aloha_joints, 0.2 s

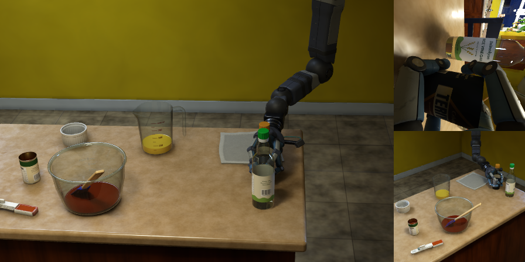R joints 41 -1 91 -31 -18 44, 471 -197 974, 93 -16 -32, 11 -73 67, 33, tips 0 -33 145, 17 -2 143, -2 17 142, -23 2 143. Torso joints 586. Camera 2104 -142 1998, -87 -13 -48, -12 99 -4
[0.718, -0.024, 1.580, -0.546, -0.317, 0.774, 0.22, 0.000, -0.033, 0.145, 0.017, -0.002, 0.143, -0.002, 0.017, 0.142, -0.023, 0.002, 0.143, 0.586]

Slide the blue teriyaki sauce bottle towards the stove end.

[0.711, -0.024, 1.576, -0.539, -0.317, 0.774, 0.12, -0.001, -0.016, 0.138, 0.010, 0.002, 0.140, 0.003, 0.011, 0.140, -0.003, -0.012, 0.134, 0.587]
